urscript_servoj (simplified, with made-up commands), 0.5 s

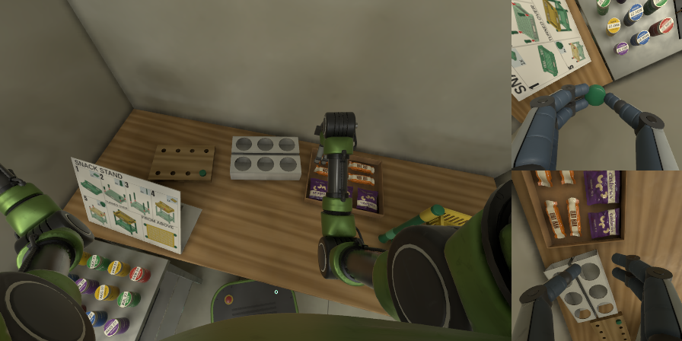R joints 10 8 111 -7 -81 -169, 547 -315 226, -3 1 -100, -93 38 3, 44, tips 0 -32 145, 12 30 147, -12 30 147. L joints 42 40 79 -40 -108 -113, 485 664 320, 2 -3 -100, -58 81 -3, 21, tips 0 19 144, 12 -19 146, -12 -19 146. Torso joints 742. Base. Camera 102 -9 931, 50 -7 -86, -14 -99 0
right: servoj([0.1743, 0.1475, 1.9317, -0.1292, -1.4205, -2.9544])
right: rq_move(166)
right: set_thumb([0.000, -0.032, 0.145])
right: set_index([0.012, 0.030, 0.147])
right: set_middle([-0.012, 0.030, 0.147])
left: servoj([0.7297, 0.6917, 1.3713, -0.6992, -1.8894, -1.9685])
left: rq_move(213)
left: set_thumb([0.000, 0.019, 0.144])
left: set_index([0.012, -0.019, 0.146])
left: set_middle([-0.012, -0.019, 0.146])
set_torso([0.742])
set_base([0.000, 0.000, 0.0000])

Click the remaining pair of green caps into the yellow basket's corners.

right: servoj([0.1776, 0.1490, 1.9272, -0.1261, -1.4178, -2.9563])
right: set_middle([-0.012, 0.029, 0.147])
left: servoj([0.7262, 0.6910, 1.3739, -0.7019, -1.8916, -1.9676])
left: rq_move(243)
left: set_thumb([0.000, 0.004, 0.139])
left: set_index([0.012, -0.005, 0.141])
left: set_middle([-0.012, -0.006, 0.142])
set_base([-0.007, 0.008, 0.2454])
